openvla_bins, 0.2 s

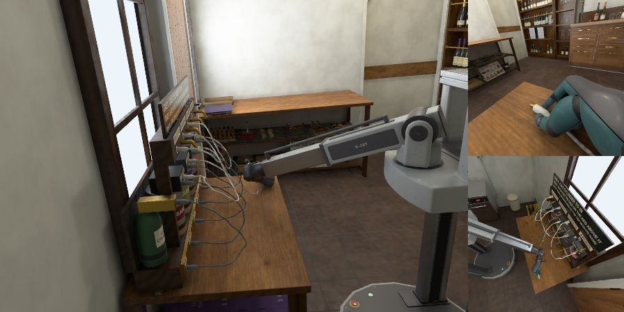R 165 137 1874, -8 45 89, 96 -19 18, 0, tips 19 35 121, 16 61 122, 6 34 82, -8 30 74, -17 31 65. Base. Camera 798, -8 -94 -34

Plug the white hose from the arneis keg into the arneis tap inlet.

128 123 126 128 128 128 1 128 128 128 128 128 127 128 128 126 128 128 127 128 127 126 128 128 128
